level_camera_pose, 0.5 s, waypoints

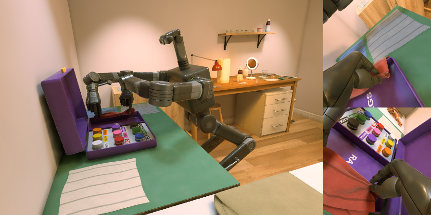R -380 367 1040, -1 100 0, 31 0 -95, 0, tips 17 39 125, 26 51 126, 4 49 125, -10 43 56, -22 42 51. L -205 366 1097, 0 100 0, 31 0 -95, 0, tips 11 -41 125, 16 -54 126, 7 -45 62, -10 -43 56, -22 -42 51. Base. Camera 440, -1 31 95, 100 4 0
R405592510499600500531500405000t500500500i500500500m500500500r500500500l500500500 L449592524500600500531500405000t500500500i500500500m500500500r500500500l500500500 B500500500

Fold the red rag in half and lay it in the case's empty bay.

R408600501499600500531500405000t501526489i494487494m501489494l501499501 L452600515500600500531500405001t505486496i502515495m500500501l501501501
